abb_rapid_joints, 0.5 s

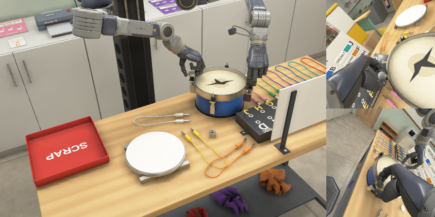R joints 22 108 -105 115 83 -36 29, 347 57 132, 0 -1 -100, 32 95 -1, 30, tips 15 25 124, 24 69 125, 6 70 125, -10 41 64, -21 39 58. L joints 59 96 -98 92 102 -45 -11, 536 215 133, 0 0 -100, -76 65 0, 19, tips 14 -30 124, 24 -65 126, 5 -64 125, -10 -40 58, -21 -41 53. Torso joints 592. Base. Camera 1361 -613 866, -71 37 -60, 50 86 -6
T_ROB_R: MoveAbsJ [22.0,108.2,-104.8,115.1,82.9,-35.5,28.6], vmax, fine, tool0;
T_ROB_R: g_MoveTo 29.6;
T_ROB_R: Set_thumb [14.8,24.8,124.0];
T_ROB_R: Set_index [24.1,68.9,125.2];
T_ROB_R: Set_middle [5.8,69.8,124.9];
T_ROB_R: Set_ring [-10.0,41.2,63.6];
T_ROB_R: Set_little [-21.1,39.1,58.5];
T_ROB_L: MoveAbsJ [58.9,95.7,-97.7,92.3,102.0,-45.5,-11.0], vmax, fine, tool0;
T_ROB_L: g_MoveTo 19.1;
T_ROB_L: Set_thumb [14.5,-30.5,124.0];
T_ROB_L: Set_index [24.2,-64.9,125.5];
T_ROB_L: Set_middle [5.4,-64.3,124.6];
T_ROB_L: Set_ring [-9.6,-40.4,58.1];
T_ROB_L: Set_little [-21.4,-40.6,53.0];
Set_torso [591.9];
Set_base [0.0,0.0,0.0];

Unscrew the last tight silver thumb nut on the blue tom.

T_ROB_R: MoveAbsJ [12.6,100.3,-99.2,120.6,56.2,-68.6,82.9], vmax, fine, tool0;
T_ROB_R: g_MoveTo 29.4;
T_ROB_R: Set_thumb [14.5,25.4,124.0];
T_ROB_R: Set_index [24.0,68.2,125.2];
T_ROB_R: Set_middle [5.9,69.9,124.9];
T_ROB_R: Set_ring [-10.0,40.0,65.8];
T_ROB_R: Set_little [-20.7,38.8,59.7];
T_ROB_L: MoveAbsJ [55.4,97.6,-98.6,102.9,66.2,-54.4,53.8], vmax, fine, tool0;
T_ROB_L: g_MoveTo 4.2;
T_ROB_L: Set_thumb [17.3,-44.8,119.7];
T_ROB_L: Set_index [22.7,-55.8,123.0];
T_ROB_L: Set_middle [5.4,-56.7,121.7];
T_ROB_L: Set_ring [-10.4,-41.1,57.2];
T_ROB_L: Set_little [-21.5,-41.8,51.4];
Set_torso [592.8];
